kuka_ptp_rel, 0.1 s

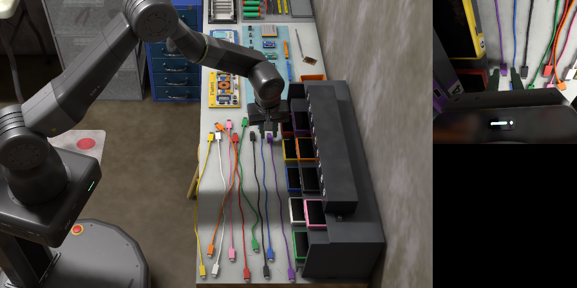R joints -42 61 63 2 49 -71, 585 388 33, 7 11 -99, -93 -36 -11, 24. Torso joints 485. Camera 757 -610 1158, -21 62 -76, 95 32 0

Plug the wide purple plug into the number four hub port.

PTP_REL {A1 0.05, A2 0.61, A3 -0.18, A4 0.02, A5 -0.43, A6 -0.07}
GRIP(21.3)
